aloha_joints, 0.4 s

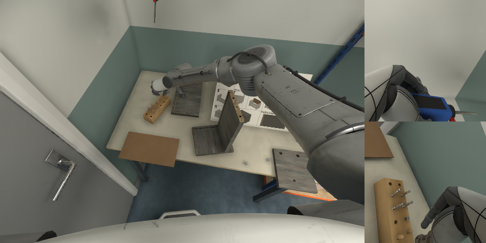R joints 75 16 -102 57 109 -14 -56, 767 52 910, 42 1 -91, 0 100 1, 5, tips 16 35 134, 17 66 135, 7 47 80, -11 43 72. L joints 117 22 -96 52 -115 76 -145, 810 13 1397, 27 60 -75, -96 21 -18, 35, tips 14 -24 133, 24 -75 136, 6 -75 136, -12 -72 132. Torso joints 899. Base. Head -5 56. Camera 130 -6 1585, 55 -5 -83, -9 -100 0
[2.038, 0.391, -1.677, 0.914, -2.009, 1.326, -2.532, 0.34, 0.014, -0.024, 0.133, 0.024, -0.075, 0.136, 0.006, -0.075, 0.136, -0.012, -0.072, 0.132, 1.314, 0.286, -1.775, 0.990, 1.906, -0.249, -0.977, 0.05, 0.016, 0.035, 0.134, 0.017, 0.066, 0.135, 0.007, 0.047, 0.080, -0.011, 0.043, 0.072, 0.899, 0.000, 0.000, 0.000, -0.089, 0.976]

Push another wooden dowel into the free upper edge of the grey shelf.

[2.039, 0.391, -1.676, 0.914, -2.008, 1.327, -2.533, 0.19, 0.026, -0.084, 0.098, 0.021, -0.038, 0.120, 0.005, -0.055, 0.129, -0.011, -0.062, 0.129, 1.308, 0.277, -1.767, 0.971, 1.898, -0.262, -0.989, 0.05, 0.016, 0.035, 0.134, 0.016, 0.066, 0.136, 0.007, 0.047, 0.080, -0.011, 0.043, 0.071, 0.899, 0.000, 0.000, 0.001, -0.088, 0.976]
